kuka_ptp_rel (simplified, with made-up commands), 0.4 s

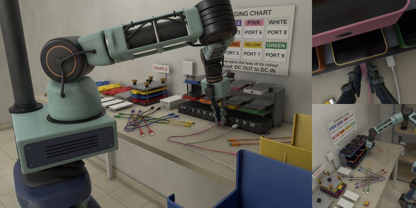R joints 36 76 70 96 -91 57 48, 627 95 34, 28 7 -96, 25 -97 0, 15. Torso joints 387. Base. Camera -118 -689 417, 47 84 -28, 87 -50 -3

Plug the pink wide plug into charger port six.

PTP_REL {A1 0.13, A2 0.06, A3 0.08, A4 0.01, A5 0.43, A6 0.07, A7 -0.35}
GRIP(24.9)
